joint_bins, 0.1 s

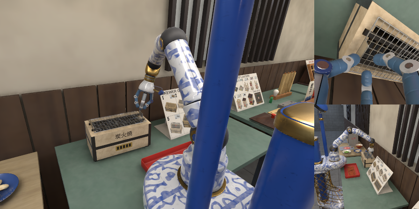R joints 2 37 -18 83 30 68 -117, 578 -50 216, 2 29 -96, 5 95 29, 25, tips 0 -21 147, 18 10 146, -18 10 147. Torso joints 576. Base. Camera -251 401 625, 77 -51 -38, -54 -84 5

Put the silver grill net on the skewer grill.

132 126 127 120 126 138 128 45 128 128 128 128 128 128 128 128 128 128 128 128 128
